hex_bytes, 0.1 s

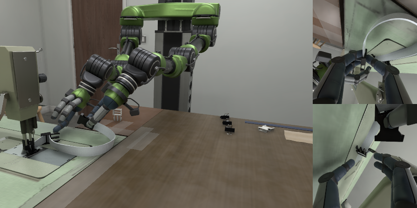R -288 229 655, -30 44 -85, 36 -77 -52, 45, tips 0 -33 146, 12 29 147, -12 29 147. L -187 222 649, -66 73 15, -7 15 -99, 1, tips 0 8 144, 12 -8 146, -12 -13 147. Camera 280, 1 24 97, 100 -3 0

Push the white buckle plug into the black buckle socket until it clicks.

7E683379B73E9007CBB958008357FF8007DE8008007DE800800800800800800800FFF800800800800800800800800800
